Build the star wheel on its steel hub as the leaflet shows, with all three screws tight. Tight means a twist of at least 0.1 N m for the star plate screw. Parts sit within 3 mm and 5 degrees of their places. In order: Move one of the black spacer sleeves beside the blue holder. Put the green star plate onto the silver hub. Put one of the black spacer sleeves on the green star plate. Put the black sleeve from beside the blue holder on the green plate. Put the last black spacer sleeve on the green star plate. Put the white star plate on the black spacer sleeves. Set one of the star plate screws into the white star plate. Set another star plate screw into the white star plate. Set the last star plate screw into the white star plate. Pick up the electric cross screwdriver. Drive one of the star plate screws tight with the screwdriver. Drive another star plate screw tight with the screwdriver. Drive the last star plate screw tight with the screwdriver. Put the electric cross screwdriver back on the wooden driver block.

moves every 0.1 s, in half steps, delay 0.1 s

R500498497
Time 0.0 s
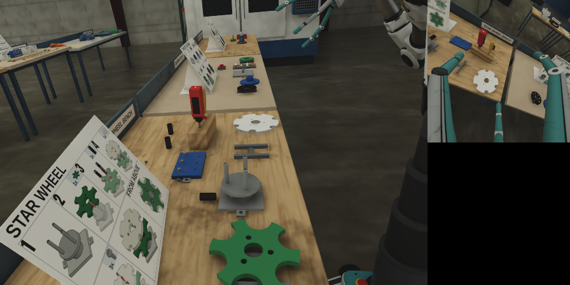C528 R568536528420559509513503599175t500404700i583548700m417548700e681563518

B504501499
B516503498
B531506497
B545509495
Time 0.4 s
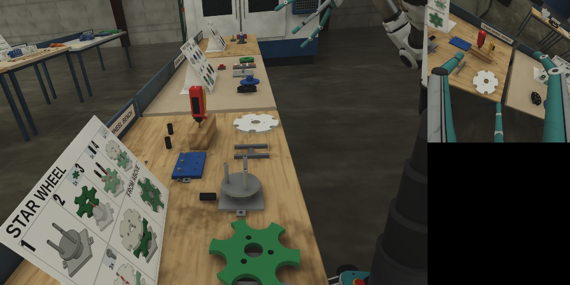C528 R566536529419558509514503599175t500404700i583548700m417548700e678563517

B553510494
B557511493
B555510493
B548509494
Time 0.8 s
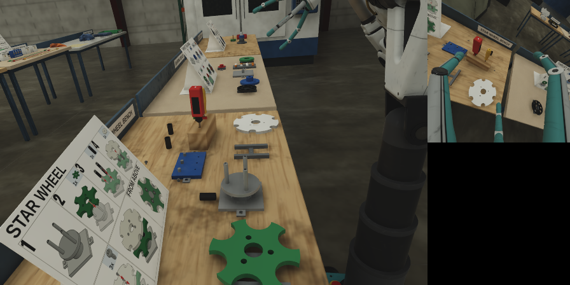C528 R544536528420559511515503599175t500404700i583548700m417548700e659563516

B536506496
B520503498
hold
hold
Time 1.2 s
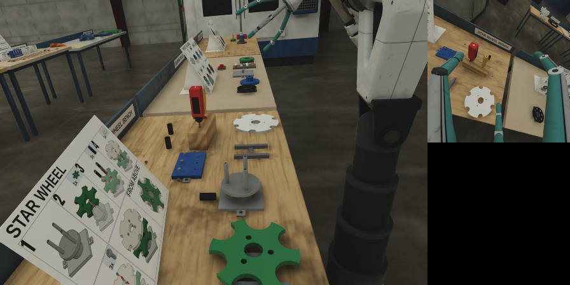C528 R531536529420559512517503599175t500404700i583548700m417548700e644563514

hold
hold
hold
hold
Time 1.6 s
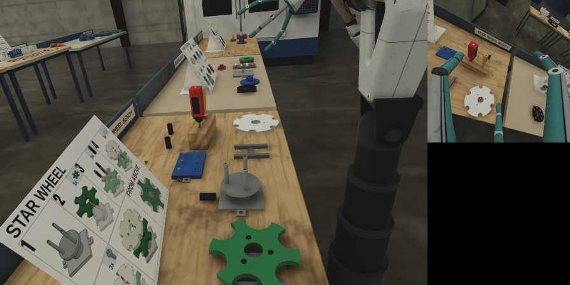C528 R532536529420559511517503599175t500404700i583548700m417548700e645563514

hold
hold
hold
hold
R498498496
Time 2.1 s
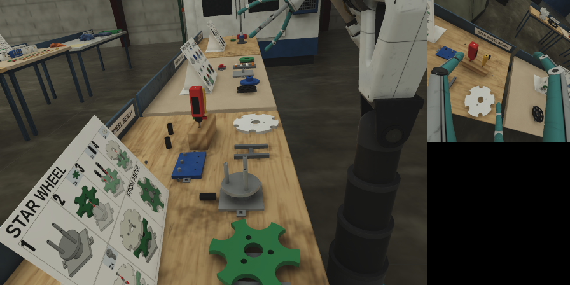C528 R532536529420559512517503599175t500404700i583548700m417548700e644563514

R495500494497500500500
R490502490494498501500
R484506485492498501500e488516496
R477508480489498502500e478520499
R469512474485496504500e471524495
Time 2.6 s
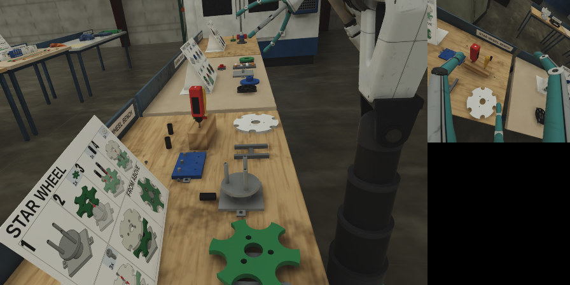C528 R531537527419559509516507599175t500404700i583548700m417548700e644564514

R464512468482494504500e468526496
R459514461479494504500e464528495
R452514454476492505500e457530497
R446516446475492503500e448532498
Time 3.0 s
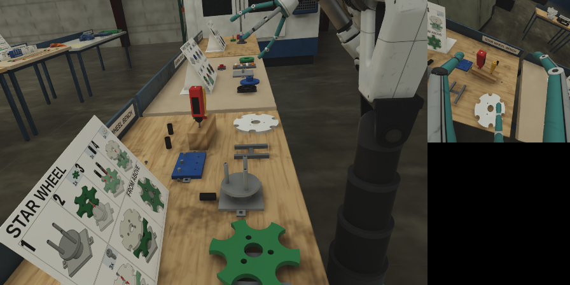C528 R524539521418557500512518598175t500404700i583548700m417548700e638568515

R442514438470490503500e441532498
R439512428469488501500e435532496
R435510420469486501500e430532497
R432506411469484501500e422532496
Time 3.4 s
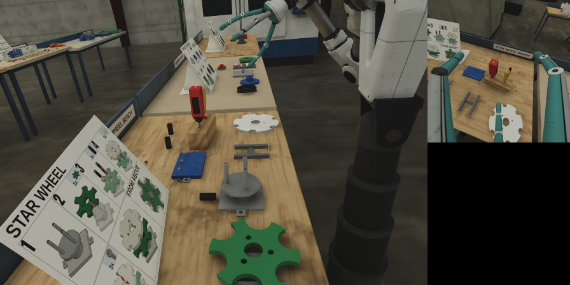C528 R514542509418555485506535593175t500404700i583548700m417548700e628573515

R429504401467482500500e417530497
R429498391467480497500e411526495
R434496382468478496500e406522494
R437490374469476494500e402518493
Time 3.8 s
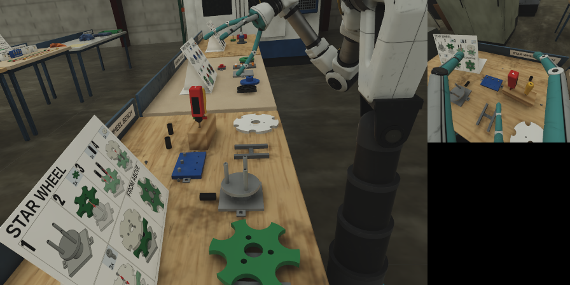C528 R502543491421550465497553585175t500404700i583548700m417548700e613578515

R442488365472476491500e399514494
R448484357473474489500e395506493
R457482352477472487500e393500492
R467482349481470485500
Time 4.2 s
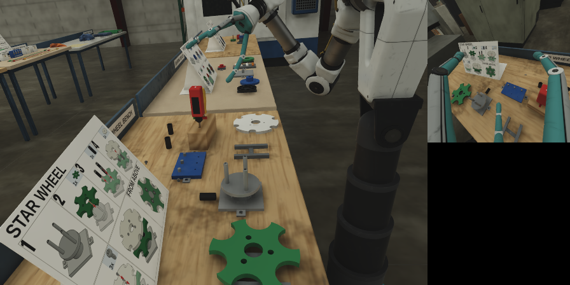C528 R492541466430547446489568573175t500404700i583548700m417548700e594580515

R477482345485470484500
R487486345489472482500e393478492
R497490345493472480500e396472491
R508496350497472480500e399464494
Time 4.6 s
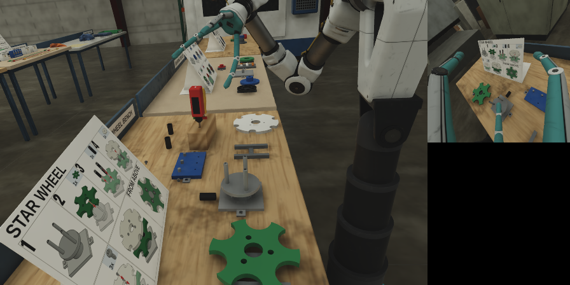C528 R488539438446548431484575564175t500404700i583548700m417548700e573577513

R517504355501474478500e402458493
R527512365507476478500e406452494
R533520374513478477500e409444494
R540530385517480478500e414438495
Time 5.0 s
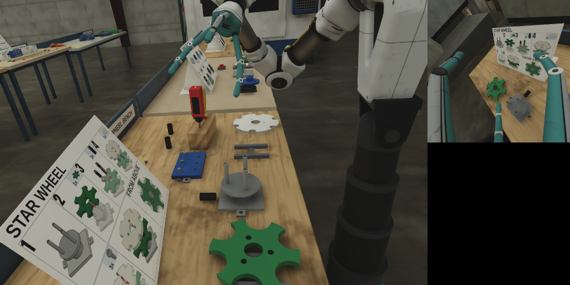C528 R492540413464555425485576563175t500404700i583548700m417548700e554570512

R542540399521484479500e419434494
R544548415524486478500e425432496
R543554430527490481500e431428495
R542562444531494483500e437426497
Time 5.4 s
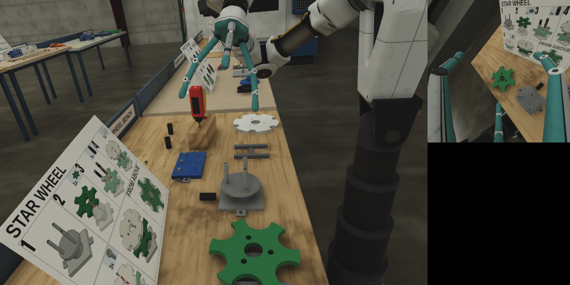C528 R500549396480569430488569571175t500404700i583548700m417548700e538558510

R539566459532496484500e442424496
R534570475534500485500e448424498
R528570489534502488500e454426498
R523570503533506490500e461426498
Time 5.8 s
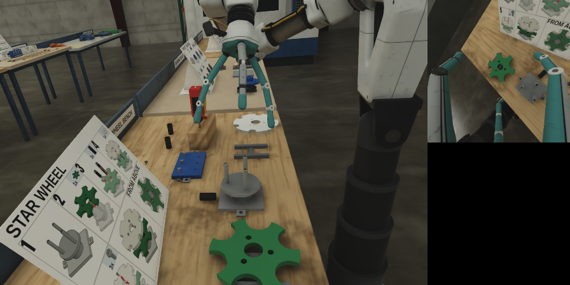C528 R507562391488583445493555584175t500404700i583548700m417548700e526545508

R519568512533506493500e466428499
R513566522533508493500e470428500
R508562529532510494500e474430498
R506556535530510497500e480436500
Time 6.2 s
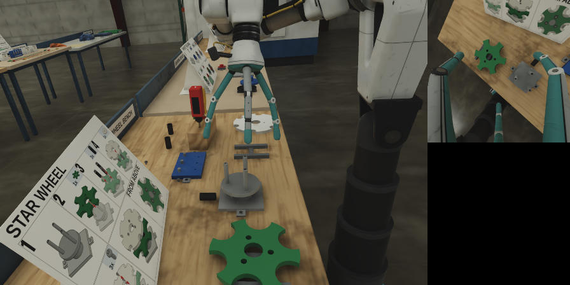C528 R510575395490592463499537593175t500404700i583548700m417548700e519532507

R502550537528510499500e483442499
R500544540526510499500e487446500
R497538540523512500500e491454498
R495532539520510500500e494458501
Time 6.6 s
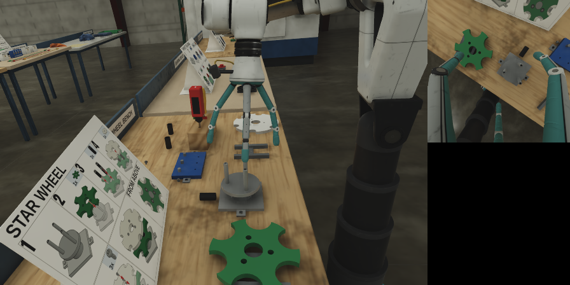C528 R510584403490597480506521598175t500404700i583548700m417548700e515521506

R496526535519510502500e494466501
R495520529516508502500e495466504
R497516523512506501500e497472500
R498510516510504500500
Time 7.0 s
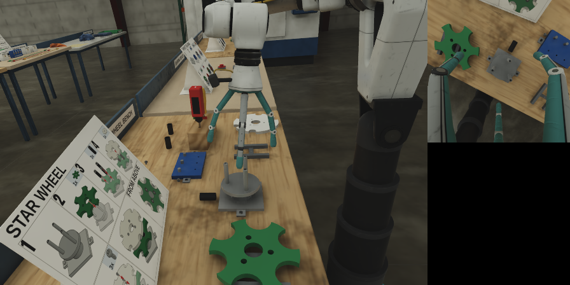C528 R509589410488599491511511599175t500404700i583548700m417548700e514515505

R500506510
hold
hold
hold
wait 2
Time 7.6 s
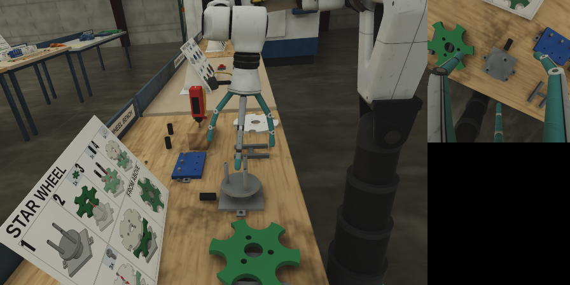C528 R508591413488599494513507599175t500404700i583548700m417548700e513512505

R502496497
R504496495
hold
R504498495
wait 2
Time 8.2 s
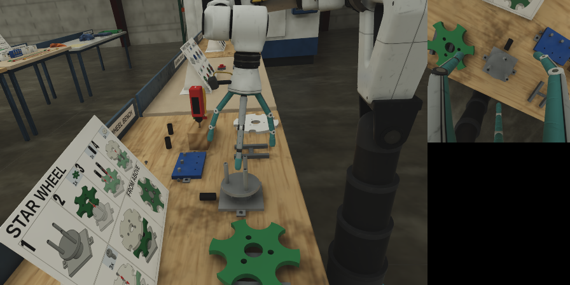C528 R509590412488599494513508599175t500404700i583548700m417548700e513512504

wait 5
Rt500503499i497498500m503498500
Rt500519505i483490505m517490505
Rt500520505i483490505m517490505
Rt500520504i483490504m517490504
Rt500520503i483490503m517490503
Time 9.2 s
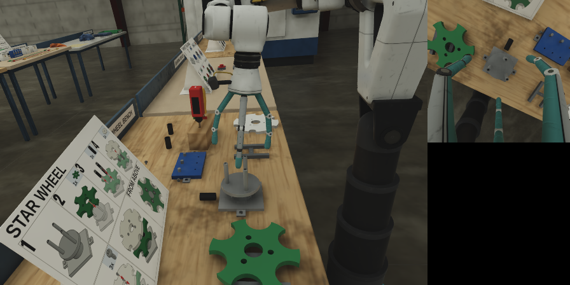C528 R509590412488599494513508599142t500423704i567539704m433539704e513512504

Rt500520502i483490502m517490502
Rt500519501i483490501m517490501
Rt500513499i487493500m513493500
Rt500510499i490494499m510494499
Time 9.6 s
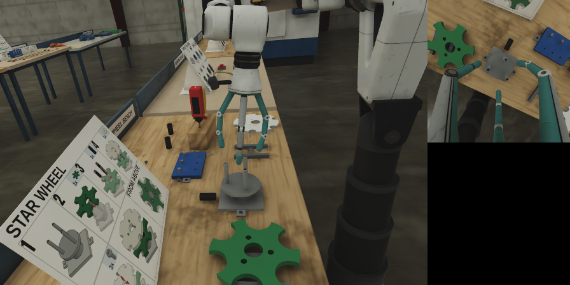C528 R509590412488599494513508599092t500449706i546526706m454526706e513512504

Rt500508498i492496498m508496498
Rt500508498i494496498m506496498
Rt500507498i494497498m506497498
Rt500507498i494497498m506497498
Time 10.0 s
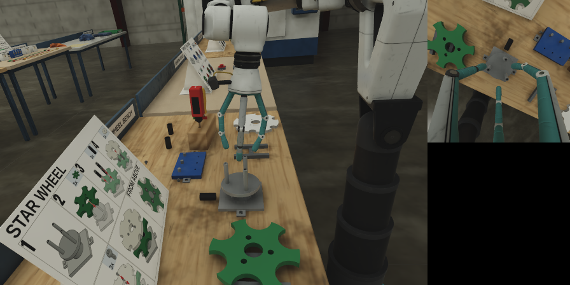C528 R509590412488599494513508599068t500460704i535520704m465520704e513512504

R500498497500504500500t500511496i489494496m511494496
R488500496500518497500
R471500495499534494500
R454502495497552490500
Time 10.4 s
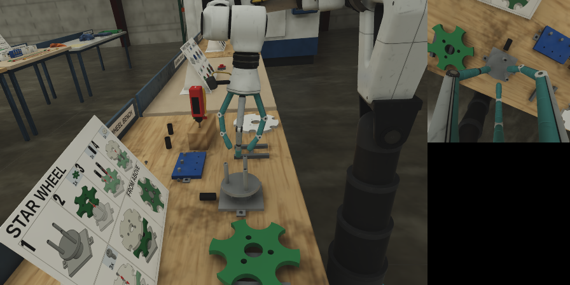C528 R508590412489599494519508598044t500472700i524514700m476514700e513512504

R442504494497566490500t500501500
R436506494498574489500
R432506494500578490500
R432510494500580490500
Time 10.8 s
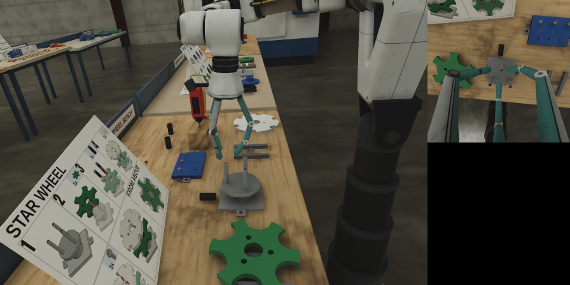C528 R497592412494600497555506583042t500473700i524514700m476514700e512515502

R435518493500578490500
R444544495502568491500
R455570496502554494500
R474592495502532497500e502544484
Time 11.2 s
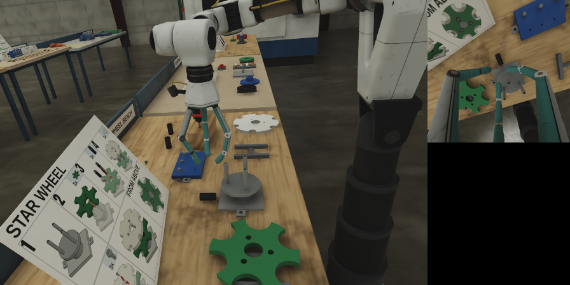C528 R487597411499600499586501550042t500473700i524514700m476514700e510519498

R488598496e506544489
R500590497
R504576498
R501546498
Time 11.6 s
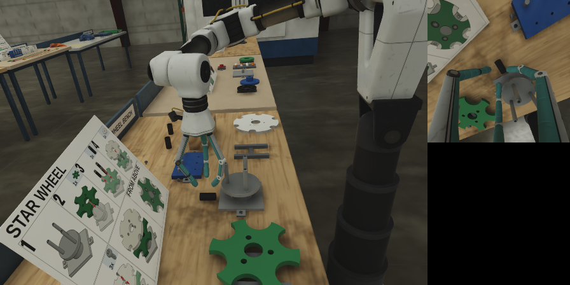C528 R484613411501600500591499541042t500473700i524514700m476514700e511527494

hold
hold
hold
hold
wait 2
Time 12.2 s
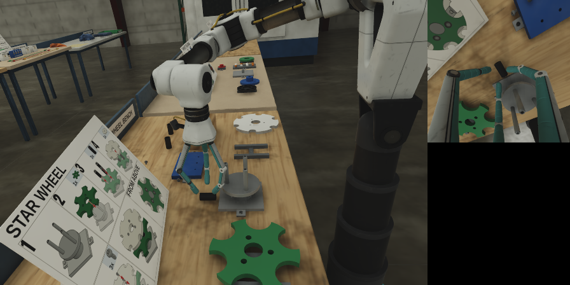C528 R484618411500600500591500542042t500473700i524514700m476514700e511530494

R501514498500502500500
R503530500
R503536500
R503532500502502501500
R501526498
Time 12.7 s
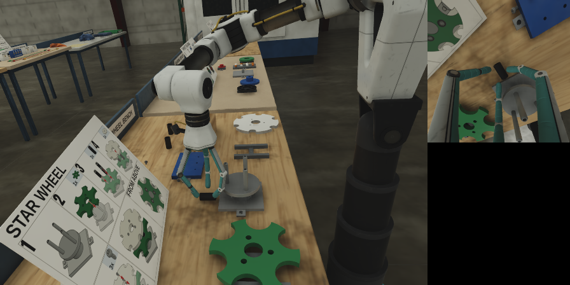C528 R484622411500600500591500541042t500473700i524514700m476514700e512532494

R501522498
R501514498
hold
hold
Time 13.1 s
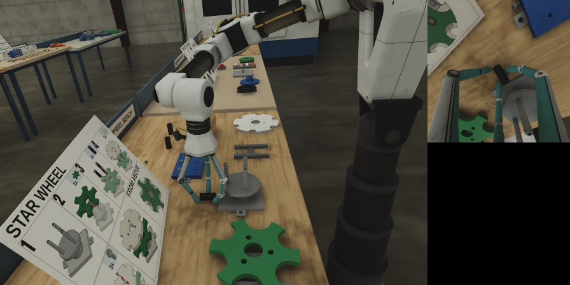C528 R484626412500600500592500540042t500473700i524514700m476514700e512534493

hold
Rt500503500i497498500m503498500
Rt500508500i492495500m508495500
Rt500512500i489493500m511493500
Rt500503500i498499499m502499499
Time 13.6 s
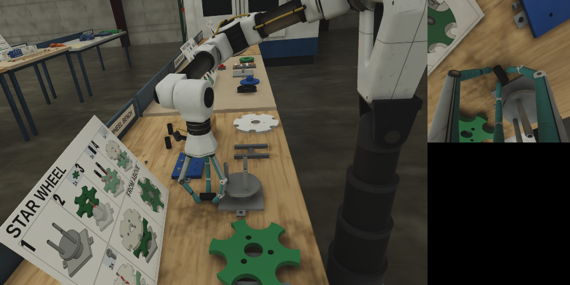C528 R484627412500600500592500540034t500477700i520512700m480512700e512534493

Rt500503499i493496497m505498498
Rt500505497i488493495m509497496
hold
Rt500507498i487492496m510497497
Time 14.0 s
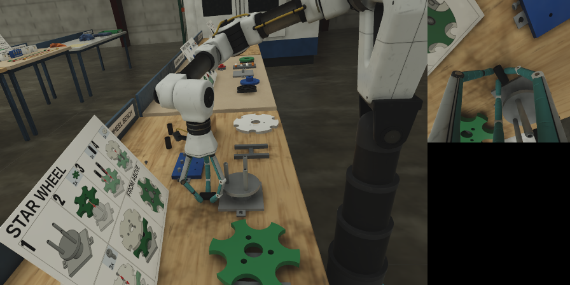C528 R484627412500600500592500540024t500482699i517510699m485508699e512534493

Rm508499498
Rt500505499i488493496
Rm508500498
Ri488492496
R500496497m508501498
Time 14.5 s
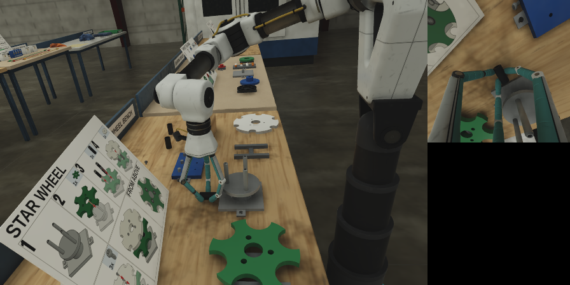C528 R484627412500600500592500540022t500484698i518510700m486507698e512534493

R494482498
R489464502500498500500
R488452516500492500500t500505499i487493496m508496498
R489452537500482500500
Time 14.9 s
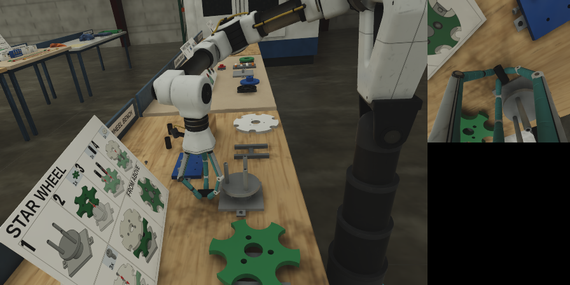C528 R483623412500600500591500541022t500484698i518510700m487507698e512533493

R494460568500466500500
R501472594500454500500i488492496m507500498
R515484606500442500500
R527494606500436500500
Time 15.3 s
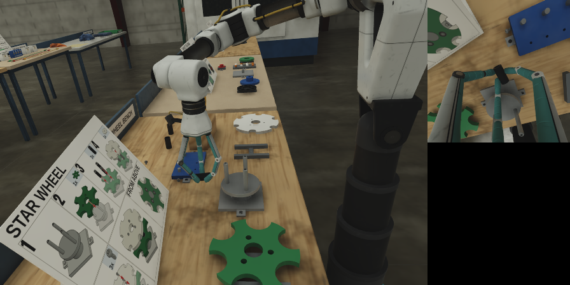C528 R482617424500600500581500559020t500485698i518510700m487504698e515527502

R543504595501432498500m507502498
R553514586501434498500
R550522566501442498500
R542528547501456498500
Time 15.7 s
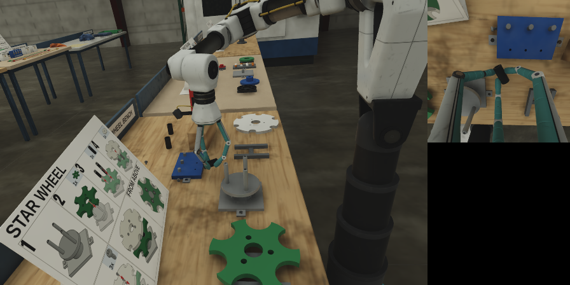C528 R489618442500600500551500586020t500485698i518510700m488505698e525524518

R525530527501472498500i488491496m508501499
R512530511
R504528501
R504524498i487493496m506498498
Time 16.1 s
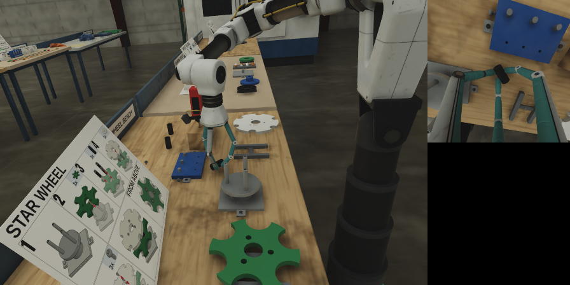C528 R493624447501600500536500593020t500485698i519510700m488505698e530525523

R502516497
R501506498500500503500
hold
hold
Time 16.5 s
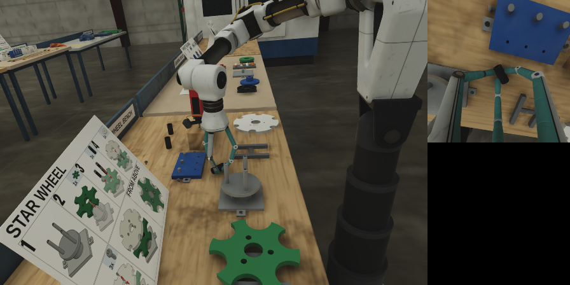C528 R493627447500600500536500593020t500485698i518510700m488504698e530527522

hold
Rt500502499i494496498m504500499
Rt500499500i500500501m500500501
Ri501500500m499501500
Rt500498500i501501500m499501500
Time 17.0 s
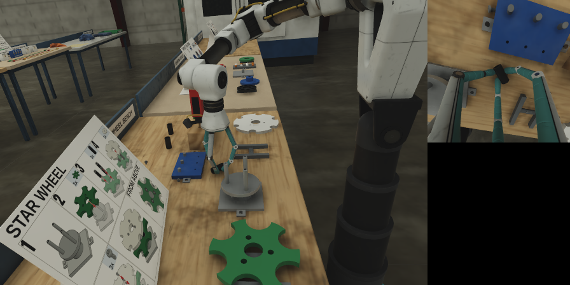C528 R493627447500600500536500593021t500484698i519511700m487504699e530527522

Rt500498500i501501499m498501499
Rt500497500i502501499m497502500
Rt500491501i506503500m490507501
Rt500485501i510506500m486510501
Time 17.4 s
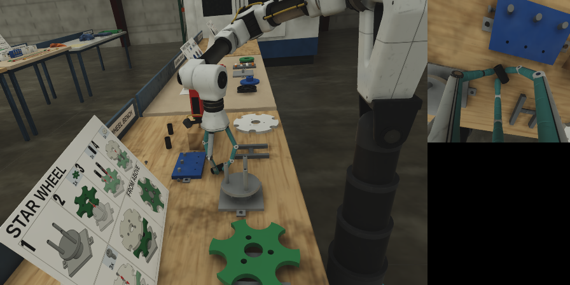C528 R493626447500600500536500593026t500482698i521512700m485505698e530527522

Rt500482501i513508500m484512501
Rt500482500i514508499m484511500
Rt500483500i515508499m485510500
Rt500483500i515509500m485509500
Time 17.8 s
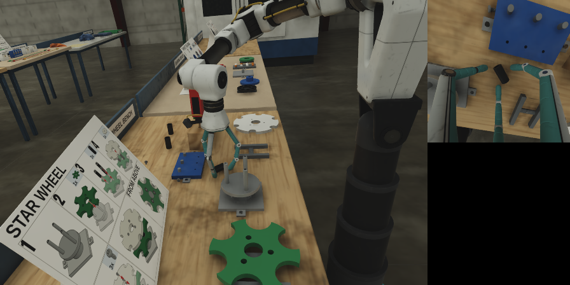C528 R493626447500600500536500593066t500461699i535520700m467519699e530527523

Rt500483500i515509500m485509500
Rt500483500i515509500m485509500
Rt500483500i515508500m485509500
Rm489506500
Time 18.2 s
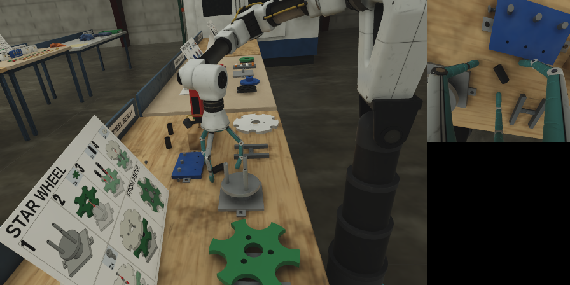C528 R493626447500600500536500593112t500437699i555532700m447531700e530527523

hold
Ri507503499m498501500
Ri508503499
R498498499i509503499
R498488499i510502499e499488502
R498468499
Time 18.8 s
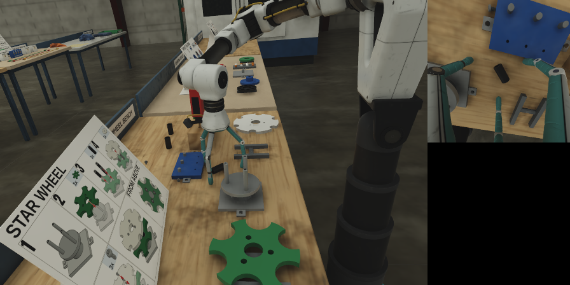C528 R493626447500600500537500593132t500426699i560537700m436537700e530527522

R499446494499498502500i510502498
R501426486499494504500
R511410466497488510500i499499500
R518396441497478518500i495498501
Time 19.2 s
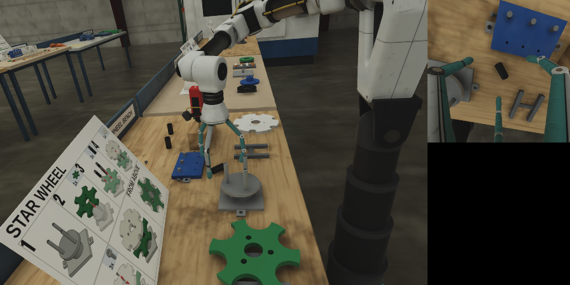C528 R493619446499600500536501593139t500426699i570539699m436537700e530522524

R523386420495470524500i495498501
R526382409494466528500i497499500
R526386399495462529500e463446469
R528398391497458528500i499500500e452450451
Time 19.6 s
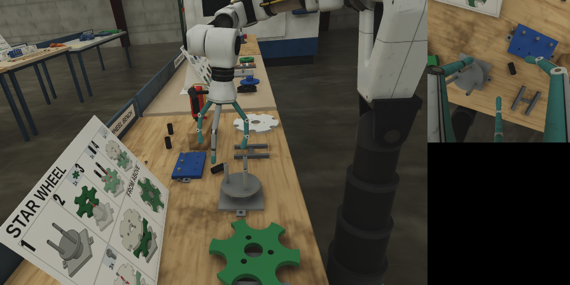C528 R495600434486599495520507598135t500426699i565537699m436537700e526515522

R530416377496454525500e443454429
R532438366499450522500
R532462359499448517500
R531486353504446511500
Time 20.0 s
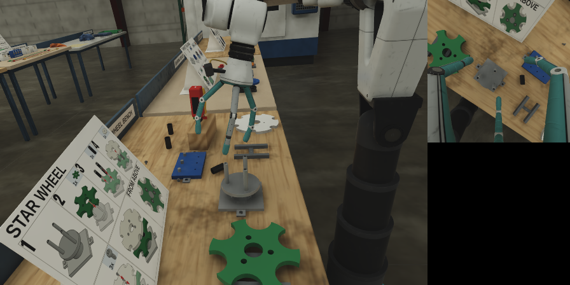C528 R499584413472595488492510599135t500426699i564537699m436537700e516506509

R528510351508446503500
R527530352514446495500
R524550355520448487500
R521568360527450478500
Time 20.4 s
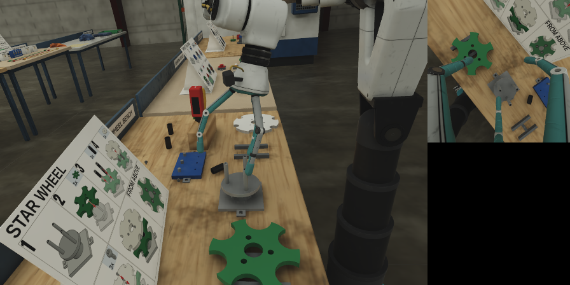C528 R504584387474595483459505591135t500426699i564537699m436537700e504506485

R518580371529454472500
R516586384527460471500
R514584412521470476500
R509580449511482486500
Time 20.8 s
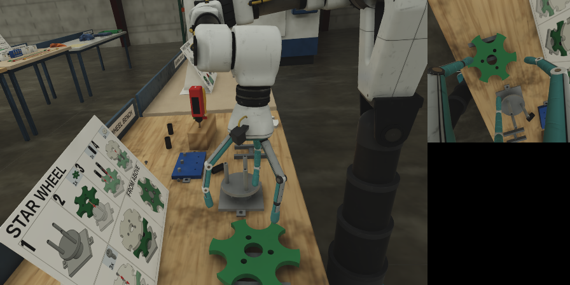C528 R508598365493600495435499576135t500426699i564537699m436537700e501514455

R504560478505492494500
R502534497
hold
R502502501499500502500
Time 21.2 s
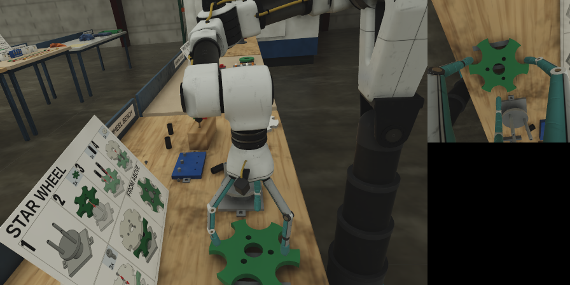C528 R510610358500600501429500571135t500426699i564537699m436537700e502521445

hold
hold
hold
hold
